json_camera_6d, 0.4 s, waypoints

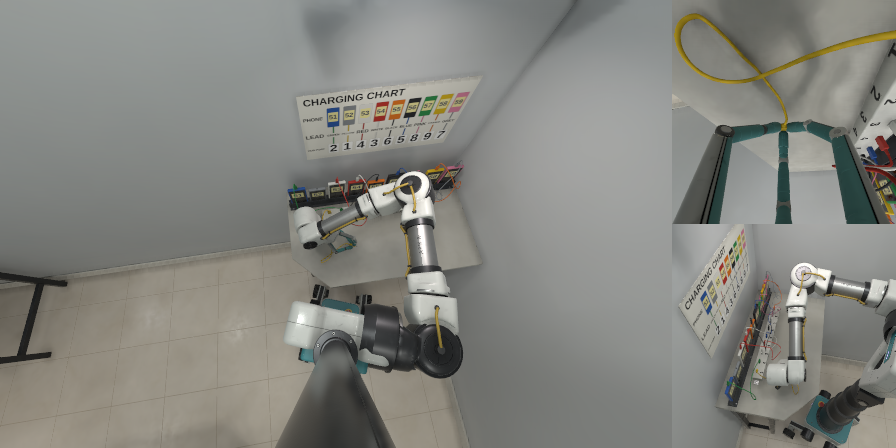R 69 87 1072, 60 34 73, 48 -88 2, 5, tips 0 -11 199, 8 5 199, -6 2 198. Base. Camera 1078, 0 -36 -93
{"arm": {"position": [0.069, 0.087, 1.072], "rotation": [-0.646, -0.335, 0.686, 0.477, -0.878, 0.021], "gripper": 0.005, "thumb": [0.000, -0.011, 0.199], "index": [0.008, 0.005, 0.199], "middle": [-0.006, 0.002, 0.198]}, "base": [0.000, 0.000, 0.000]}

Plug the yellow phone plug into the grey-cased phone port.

{"arm": {"position": [0.048, 0.076, 1.067], "rotation": [-0.867, -0.022, 0.497, 0.094, -0.988, 0.122], "gripper": 0.000, "thumb": [0.000, -0.005, 0.197], "index": [0.004, -0.001, 0.197], "middle": [-0.005, 0.001, 0.198]}, "base": [0.000, 0.000, 0.000]}
